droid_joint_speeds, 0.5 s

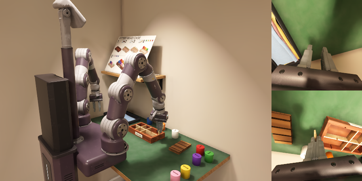R joints -5 16 7 123 11 23 -31, 417 -143 89, 18 9 -98, -45 89 -1, 3. L joints 44 13 3 127 4 36 13, 287 393 102, 3 -3 -100, -86 51 -4, 27. Torso joints 564. Base. Camera -412 -913 613, 62 75 -24, 77 -64 0

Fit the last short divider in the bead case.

[-0.40, 0.00, 0.00, 0.02, -0.51, -0.04, 1.45, 0.99, 0.00, 0.00, 0.00, 0.00, 0.00, 0.00, 0.00, 0.71, 0.000, 0.000, 0.000, 0.000]
